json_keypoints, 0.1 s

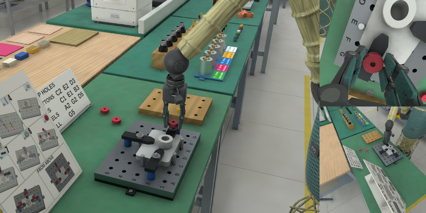R 667 -154 116, -1 0 -100, 98 -20 -1, 39. Base. Camera 780 1008 815, -5 -88 -48, -100 4 3
{"arm": {"points": [667.7, -154.4, 236.5, 637.8, -148.2, 116.8, 695.3, -159.9, 116.2]}, "base": [0.0, 0.0, 0.000]}

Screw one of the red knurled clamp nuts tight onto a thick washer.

{"arm": {"points": [666.8, -153.5, 235.3, 633.6, -152.2, 115.6, 697.6, -154.5, 115.0]}}
